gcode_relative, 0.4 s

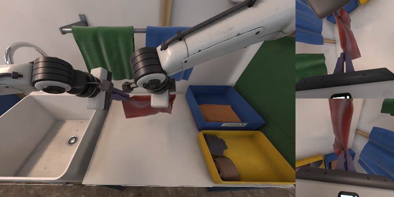R 465 -84 1061, 53 -33 -78, 82 -1 57, 7. L 469 99 1045, 52 -38 -76, -82 2 -57, 7. Base. Head 0 45. Camera 151 0 1358, 71 0 -71, 0 -100 0

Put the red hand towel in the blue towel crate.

T1 G91 G1 X0.0 Y0.0 Z0.0 A0.0 B0.0 C0.0 S5.8
T2 G91 G1 X0.9 Y-1.4 Z-0.1 A0.0 B0.0 C0.0 S5.7
M100 (base) 0.0 0.1 -4.4
